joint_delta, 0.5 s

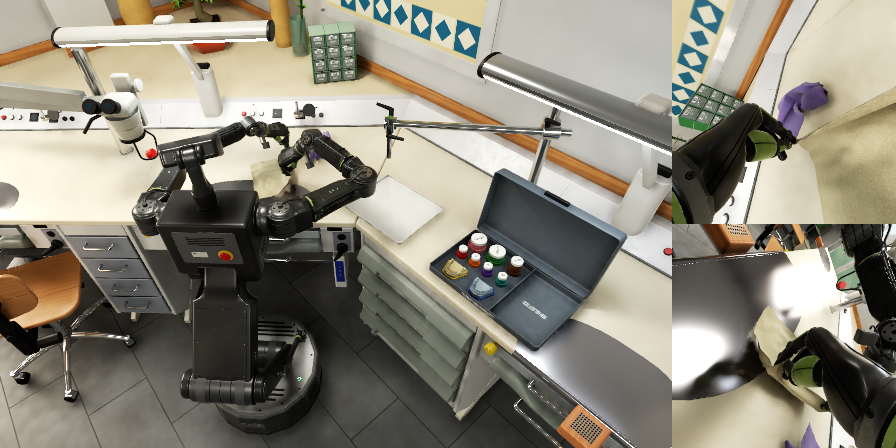R joints 86 54 -81 102 111 -61 -65, 483 -153 74, 32 7 -95, -20 98 0, 0, tips 13 61 116, 23 51 123, 4 42 118, -10 43 56, -22 42 51. L joints 90 3 -89 52 80 -39 -10, 677 -97 76, 35 -3 -94, -50 84 -21, 0, tips 16 -50 124, 27 -52 126, 4 -33 117, -10 -43 56, -22 -42 51. Torso joints 358. Base. Camera -938 -536 1235, 69 10 -71, 8 -99 -6

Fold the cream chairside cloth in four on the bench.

R533484516527503473518500t506512492i497488494m501499499r500500500l501499501 L546593478635480482613500t504467480i490523489m500502499r500500500l500500500 T495 B500500500
